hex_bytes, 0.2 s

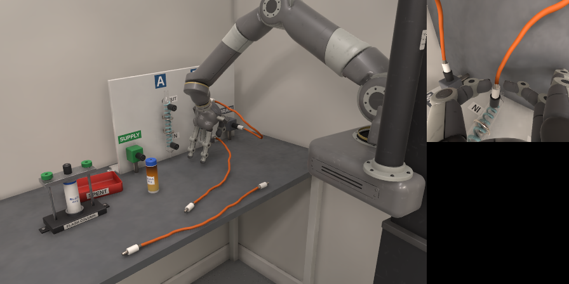R -1 509 1379, 22 88 41, -62 45 -64, 21, tips 0 -24 158, 30 117 164, 0 20 160, -30 122 159. Base. Camera 581, -1 35 94, 100 2 0

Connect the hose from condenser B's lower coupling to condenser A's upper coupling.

87D80C798800800800CCF80080E7F680082A7E3800800800800800800800800800
